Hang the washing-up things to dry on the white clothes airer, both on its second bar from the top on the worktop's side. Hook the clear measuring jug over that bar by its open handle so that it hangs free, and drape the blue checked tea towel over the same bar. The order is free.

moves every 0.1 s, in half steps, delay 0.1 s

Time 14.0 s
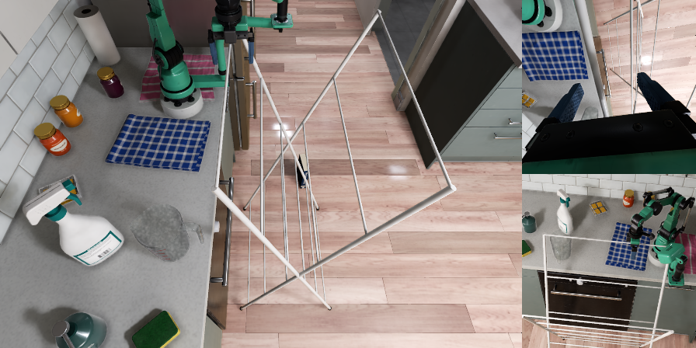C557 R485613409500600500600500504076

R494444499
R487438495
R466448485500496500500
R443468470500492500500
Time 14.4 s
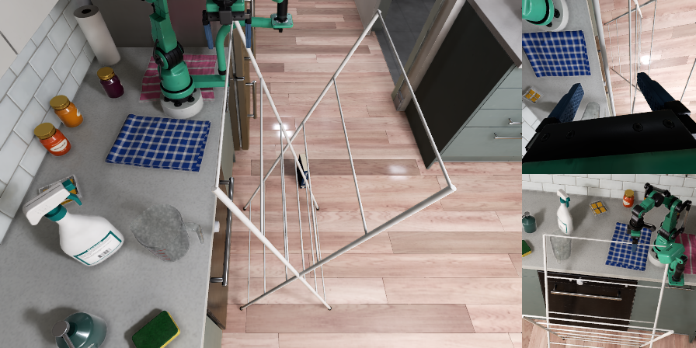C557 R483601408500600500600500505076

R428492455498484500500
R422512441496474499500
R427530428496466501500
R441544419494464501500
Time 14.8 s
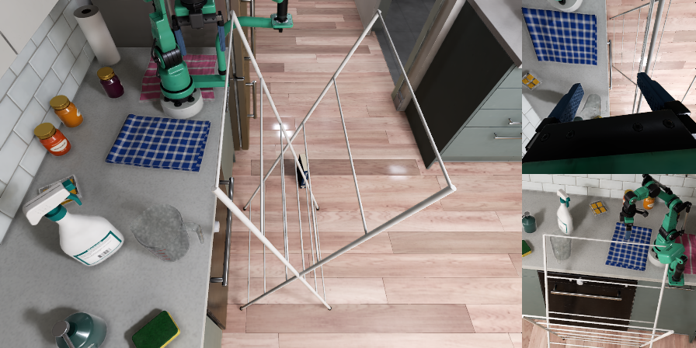C557 R468601398501600498598499519076

R458554414494462501500
R471560412496462501500
R477564412496464501500
R479564412494464501500
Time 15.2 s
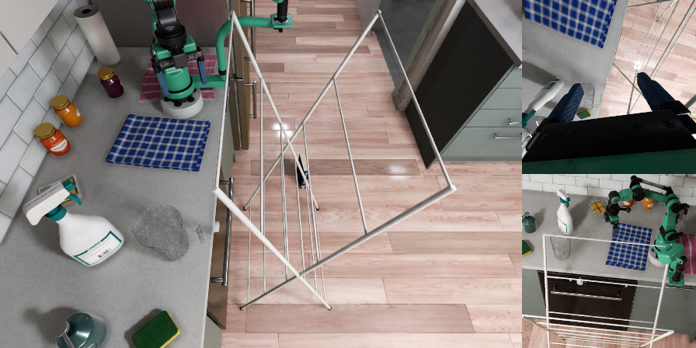C557 R460612380501600496590501545076

R479564410494464499500
R481564412496464499500
R479564410496464501500
R479562412494464501500
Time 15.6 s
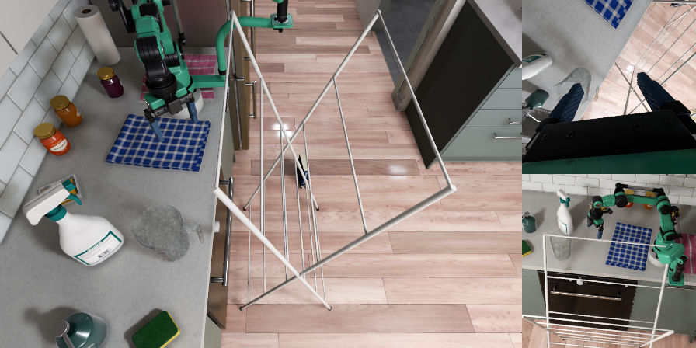C557 R455626361503600493575502566076

R479564410494464501500
R481564412494464499500
R483562415496464499500
R483554423496468501500
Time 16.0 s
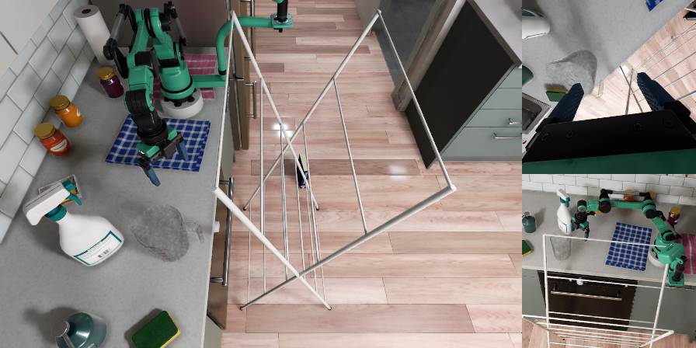C557 R451640343506599490555505583076

R487540444496478501500
R491526465498486500500
R495512483498492500500
hold
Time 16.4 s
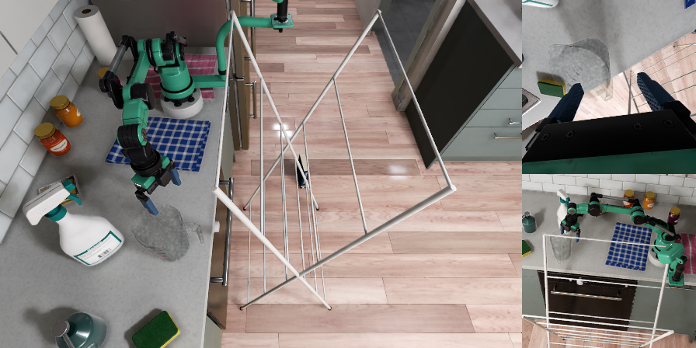C557 R448647332507599490542506591076

hold
R502502500500502500471
R502510498
R502522498
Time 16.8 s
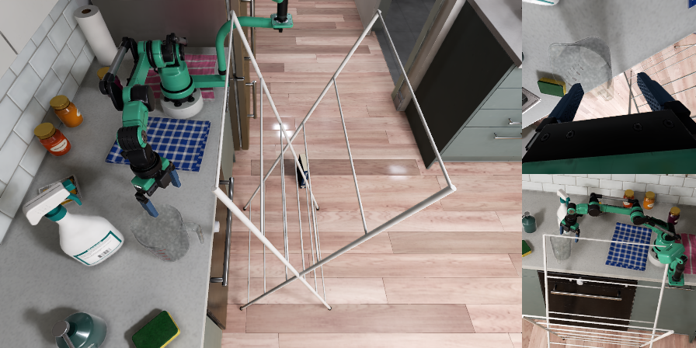C557 R448648332507599489542507591076

R503546495
R506564493500502500500
R506570493
R505562495
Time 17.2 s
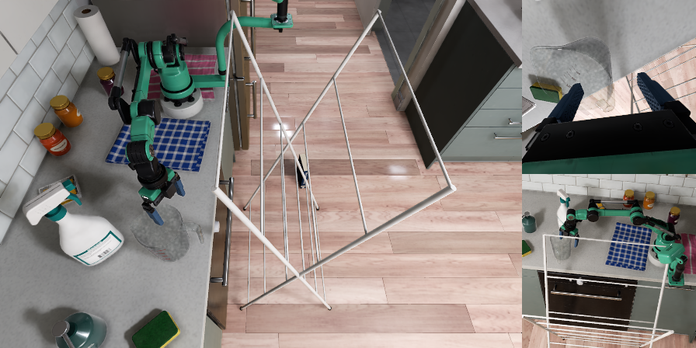C557 R449658331507599489542507590072

R503542496
R501522496
R500510498
hold
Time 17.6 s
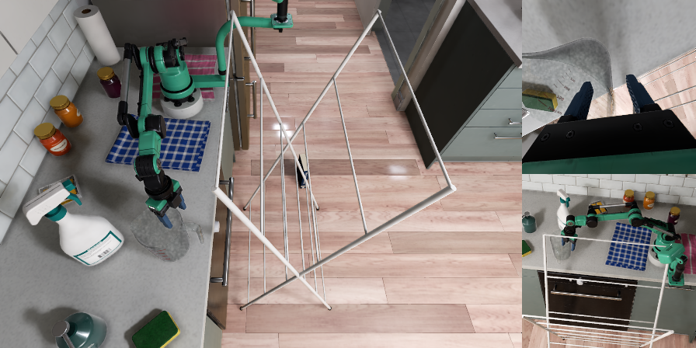C557 R450666330507599489543507590047

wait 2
R500502502500500500460
R501504506500500500460
R501496504500500500460
R504484503500500498500
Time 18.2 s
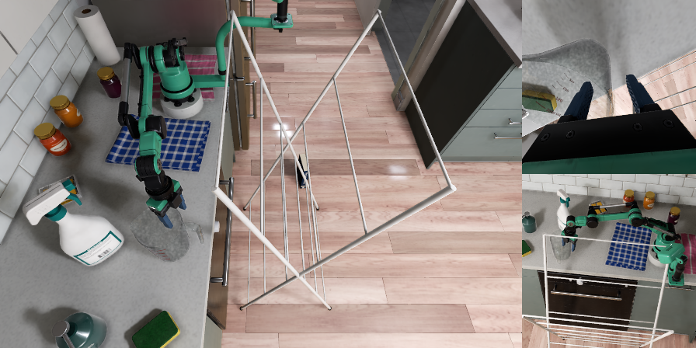C557 R450667330507599489543507590047

R513464509500500492466
R527448518499502485500
R549438530498502471500
R569436543498502459500
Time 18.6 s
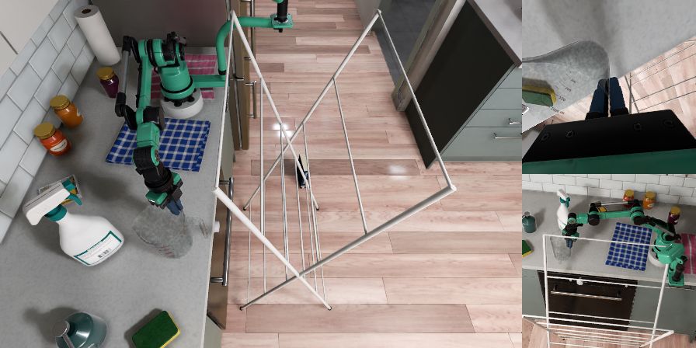C557 R453660332512599489543505590004

R580442549499502453500
R583450552500502449500
R583464552502500451500
R578476546502500458500
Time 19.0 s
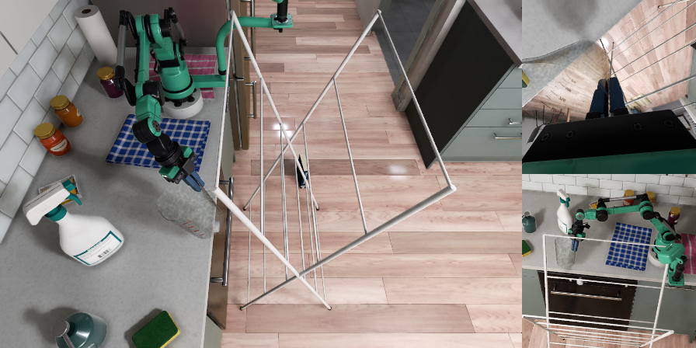C557 R468648342543589488544491589003

R558488534504500472500
R533496519501500484500
hold
R504500501
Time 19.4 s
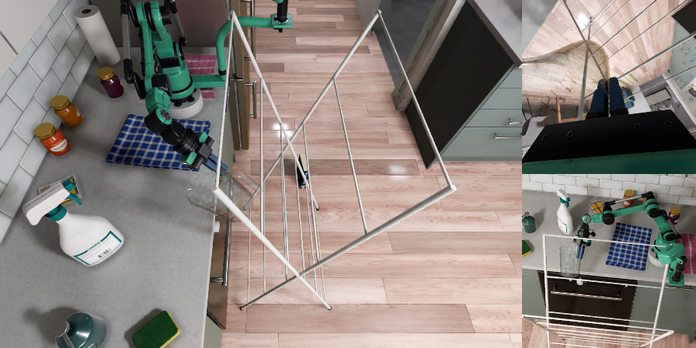C557 R481645349562578489541480589003

hold
hold
R502504500500502498500
R506510501499504494500
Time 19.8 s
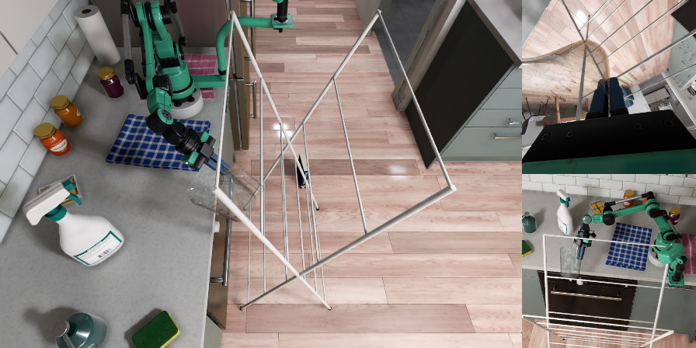C557 R481645350562578489541480589003

R516528499498506487500
R527546499500506482500
R537562499501504476500
R543566500499502473500
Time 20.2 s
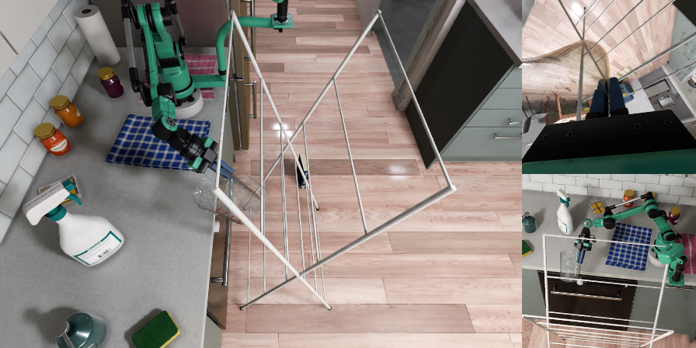C557 R485651350568572487542477588003

R545564501499500475500
R543554500500500480500
R535544501501500484500
R522532500500500490500
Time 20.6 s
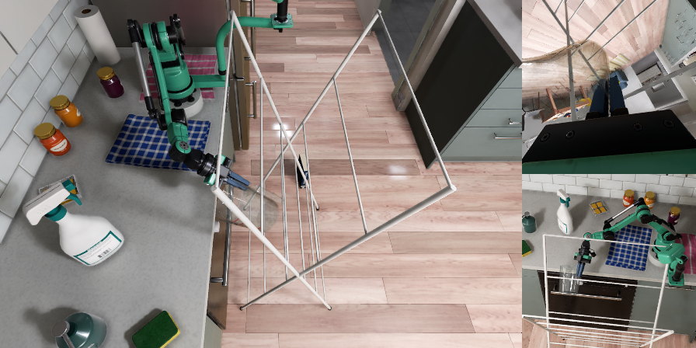C557 R494664350580559486538469587003

R514520501499500494500
R506510499
hold
hold
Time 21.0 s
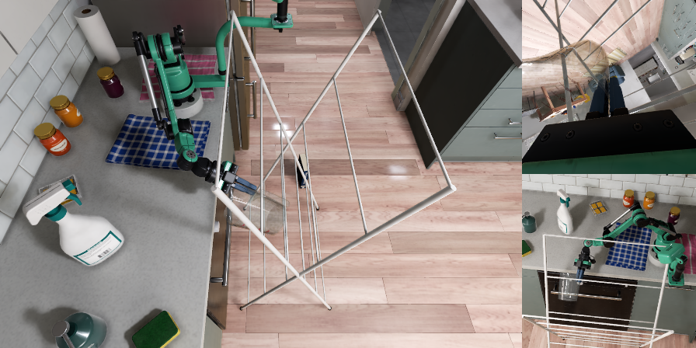C557 R498669350583553486536467587003

hold
R500502500502500502540
R500502502502500502540
R498502502502500502540
R498500500502498502540
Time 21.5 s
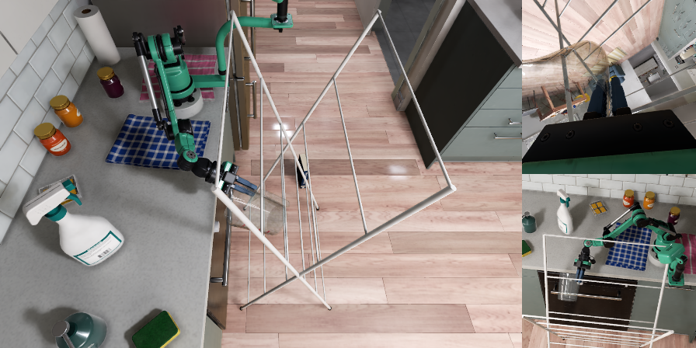C557 R498669350583554486536467587018

R498500500500500500536
R500500500500500500500
hold
hold
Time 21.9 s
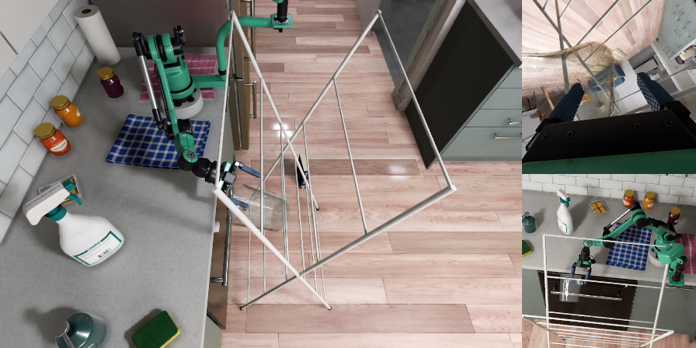C557 R498669350583554486536467587076

hold
hold
hold
hold
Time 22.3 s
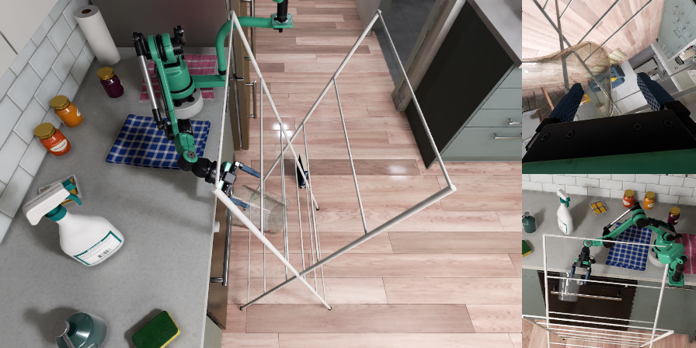C557 R498669350583554486536467587076

hold
hold
hold
R496498501
